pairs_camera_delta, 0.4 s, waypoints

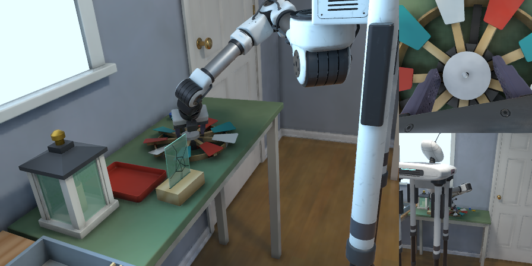R -32 -3 1300, -1 50 86, 98 -16 10, 71. Base. Camera 565, -11 -91 -40

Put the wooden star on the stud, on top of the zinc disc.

position x=-3 y=-23 z=-7 rotation rx=+0.7 ry=+0.2 rz=+0.1 | base forward=+0 left=+0 turn_left=+0.0
